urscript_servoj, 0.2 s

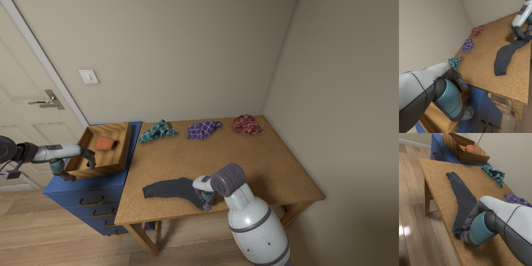R joints 17 13 -21 130 18 -97 -5, 462 -65 848, -14 -10 -98, 80 58 -17, 2, tips 19 44 153, 25 67 155, 6 65 153. L joints 26 83 -20 114 90 -48 -18, 566 430 992, 0 0 -100, -77 64 0, 50, tips 22 -23 153, 30 -93 155, 6 -93 155. Torso joints 524. Base. Head -6 41. Camera 166 -9 1506, 75 -8 -66, -10 -99 0
servoj([0.2936, 0.2311, -0.3625, 2.2638, 0.3129, -1.7016, -0.0920]) # right
rq_move(251) # right
set_thumb([0.019, 0.044, 0.153]) # right
set_index([0.025, 0.067, 0.155]) # right
set_middle([0.006, 0.065, 0.153]) # right
servoj([0.4589, 1.4523, -0.3570, 1.9942, 1.5727, -0.8317, -0.3127]) # left
rq_move(148) # left
set_thumb([0.022, -0.023, 0.153]) # left
set_index([0.030, -0.093, 0.155]) # left
set_middle([0.006, -0.093, 0.155]) # left
set_torso([0.524])
set_base([0.000, 0.000, 0.0000])
set_head([-0.1009, 0.7203])

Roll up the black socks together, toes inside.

servoj([0.3941, 0.2171, -0.4105, 2.2051, 0.3177, -1.8290, -0.0479]) # right
rq_move(255) # right
set_thumb([0.024, 0.072, 0.143]) # right
set_index([0.028, 0.047, 0.147]) # right
set_middle([0.006, 0.059, 0.150]) # right
servoj([0.4600, 1.4530, -0.3556, 1.9951, 1.5736, -0.8317, -0.3121]) # left
set_middle([0.006, -0.093, 0.154]) # left
set_base([0.000, 0.000, 0.0002])
